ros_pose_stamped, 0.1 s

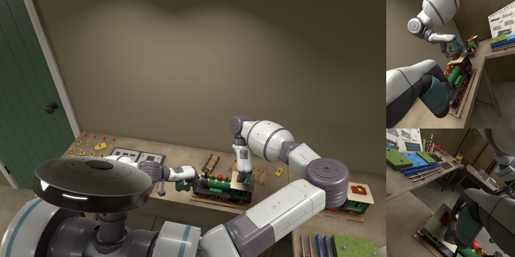R 602 -350 160, 1 0 -100, -98 -18 -1, 10, tips 24 36 132, 26 78 135, 9 56 78. L 527 -136 129, 14 -31 -94, -62 71 -33, 0, tips 30 -55 99, 26 -60 154, 8 -54 93. Base. Camera -211 -284 1115, 75 15 -64, 21 -98 1
right_pose: {position: {x: 0.6022, y: -0.3496, z: 0.1597}, orientation: {x: -0.767, y: 0.642, z: -0.003, w: 0.001}}
right_gripper: {position: 0.0105}
right_thumb: {thumb_x: 0.0244, thumb_y: 0.0362, thumb_z: 0.1325}
right_index: {index_x: 0.0263, index_y: 0.0785, index_z: 0.1346}
right_middle: {middle_x: 0.0087, middle_y: 0.0557, middle_z: 0.0784}
left_pose: {position: {x: 0.5265, y: -0.1356, z: 0.1292}, orientation: {x: -0.338, y: 0.925, z: -0.175, w: 0.013}}
left_gripper: {position: 0.0000}
left_thumb: {thumb_x: 0.0297, thumb_y: -0.0552, thumb_z: 0.0995}
left_index: {index_x: 0.0260, index_y: -0.0600, index_z: 0.1537}
left_middle: {middle_x: 0.0083, middle_y: -0.0543, middle_z: 0.0929}
base: {forward: 0.0000, left: 0.0000, turn_left: 0.000}

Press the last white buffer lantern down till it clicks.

right_pose: {position: {x: 0.6028, y: -0.3499, z: 0.1555}, orientation: {x: -0.767, y: 0.642, z: -0.003, w: 0.001}}
right_gripper: {position: 0.0000}
right_thumb: {thumb_x: 0.0253, thumb_y: 0.0476, thumb_z: 0.1286}
right_index: {index_x: 0.0283, index_y: 0.0667, index_z: 0.1298}
right_middle: {middle_x: 0.0087, middle_y: 0.0557, middle_z: 0.0783}
left_pose: {position: {x: 0.5684, y: -0.1357, z: 0.1292}, orientation: {x: -0.371, y: 0.912, z: -0.174, w: 0.019}}
left_thumb: {thumb_x: 0.0297, thumb_y: -0.0553, thumb_z: 0.0993}
left_index: {index_x: 0.0260, index_y: -0.0595, index_z: 0.1539}
left_middle: {middle_x: 0.0083, middle_y: -0.0542, middle_z: 0.0928}
